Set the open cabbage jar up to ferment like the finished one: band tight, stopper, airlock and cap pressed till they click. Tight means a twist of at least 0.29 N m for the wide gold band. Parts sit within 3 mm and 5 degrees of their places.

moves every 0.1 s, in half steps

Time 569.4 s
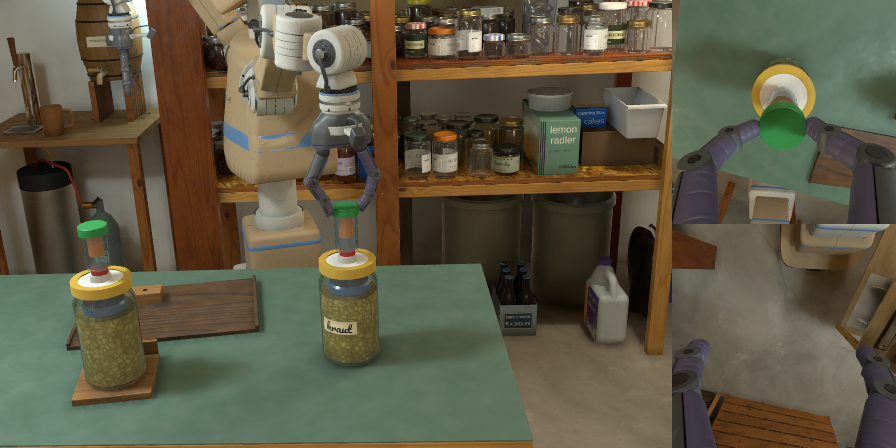C521 R365594771500600500520500402126t500426646i500574647e400522816 L503604542500600500406500465036t500526646i500473646e481544602

L502500503
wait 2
L502494503t500493498i500510498
L502490503t500499500i500501500
L500484504t500502500i500498500
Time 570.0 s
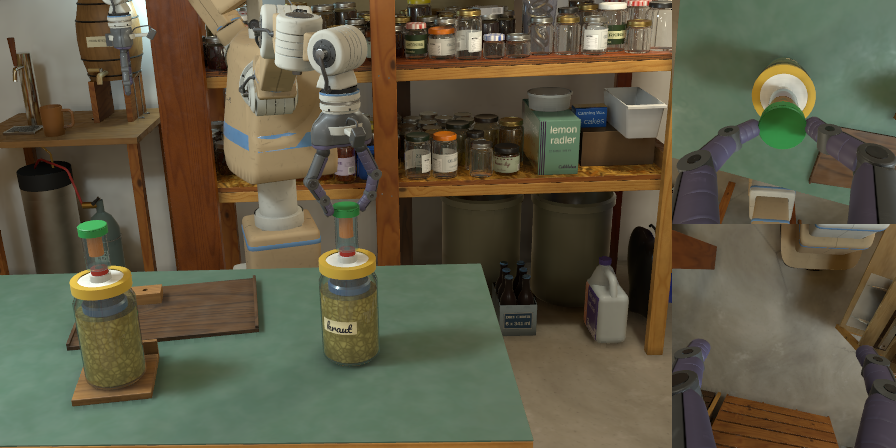C521 R365594771500600500520500402126t500426646i500574647e400522816 L503603542500600500406500465038t500526646i500472646e481544602

L500482504t500504500i500497500
L502482503
L504486502
L502490503t500502500
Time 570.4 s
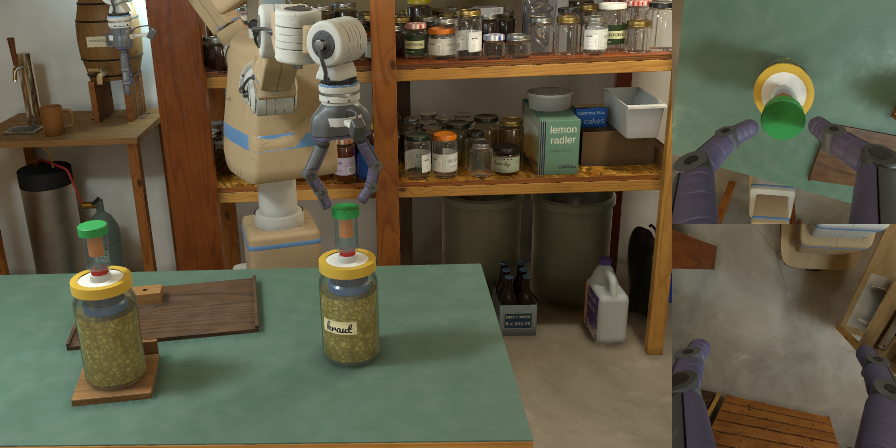C521 R365594771500600500520500402126t500426646i500574647e400522816 L503601542500600500406500465044t500530646i500469646e480544602

hold
hold
L502498503t500501500
Lt500495500i500505500
Lt500495500
